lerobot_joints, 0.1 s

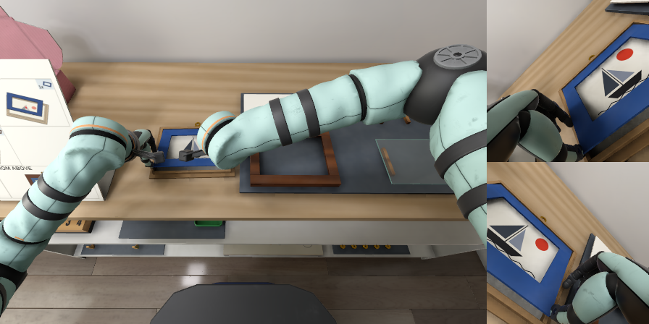R joints 101 28 -93 104 81 -97 141, 487 33 789, -6 1 -100, 99 -9 -6, 16, tips 13 20 104, 13 59 105, 5 36 62. L joints 31 42 -19 127 66 -122 93, 481 224 789, -5 -2 -100, -99 -14 6, 15, tips 9 -20 104, 13 -58 105, 5 -36 61. Torso joints 160. Base. Head 0 46. Camera 194 1 1255, 51 0 -86, 0 -100 0
{"right_j1.pos": 100.7, "right_j2.pos": 27.9, "right_j3.pos": -93.0, "right_j4.pos": 104.3, "right_j5.pos": 81.0, "right_j6.pos": -97.1, "right_j7.pos": 141.5, "right_grip.pos": 19, "right_thumb_x.pos": 12.8, "right_thumb_y.pos": 19.8, "right_thumb_z.pos": 104.1, "right_index_x.pos": 13.1, "right_index_y.pos": 59.4, "right_index_z.pos": 104.7, "right_middle_x.pos": 5.4, "right_middle_y.pos": 36.4, "right_middle_z.pos": 62.2, "left_j1.pos": 31.3, "left_j2.pos": 41.7, "left_j3.pos": -19.0, "left_j4.pos": 127.3, "left_j5.pos": 65.6, "left_j6.pos": -121.6, "left_j7.pos": 92.8, "left_grip.pos": 19, "left_thumb_x.pos": 9.4, "left_thumb_y.pos": -19.7, "left_thumb_z.pos": 104.0, "left_index_x.pos": 13.2, "left_index_y.pos": -58.5, "left_index_z.pos": 105.1, "left_middle_x.pos": 5.1, "left_middle_y.pos": -36.1, "left_middle_z.pos": 61.3, "t1.pos": 159.6, "forward.pos": 0.0, "left.pos": 0.0, "turn_left.pos": 0.0, "pan.pos": 0.0, "tilt.pos": 45.7}

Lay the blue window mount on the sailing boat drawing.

{"right_j1.pos": 100.7, "right_j2.pos": 27.2, "right_j3.pos": -94.5, "right_j4.pos": 105.6, "right_j5.pos": 77.9, "right_j6.pos": -99.2, "right_j7.pos": 146.3, "right_grip.pos": 20, "right_thumb_x.pos": 17.7, "right_thumb_y.pos": 19.5, "right_thumb_z.pos": 103.6, "right_index_x.pos": 13.6, "right_index_y.pos": 58.8, "right_index_z.pos": 105.3, "right_middle_x.pos": 5.3, "right_middle_y.pos": 36.6, "right_middle_z.pos": 62.9, "left_j1.pos": 28.9, "left_j2.pos": 41.3, "left_j3.pos": -19.4, "left_j4.pos": 128.9, "left_j5.pos": 58.6, "left_j6.pos": -117.4, "left_j7.pos": 91.2, "left_grip.pos": 17, "left_thumb_x.pos": 12.5, "left_thumb_y.pos": -20.7, "left_thumb_z.pos": 104.0, "left_index_x.pos": 13.2, "left_index_y.pos": -58.9, "left_index_z.pos": 105.1, "left_middle_x.pos": 5.1, "left_middle_y.pos": -36.1, "left_middle_z.pos": 60.4, "t1.pos": 159.8, "forward.pos": 0.0, "left.pos": 0.2, "turn_left.pos": 0.0, "pan.pos": 0.0, "tilt.pos": 45.7}
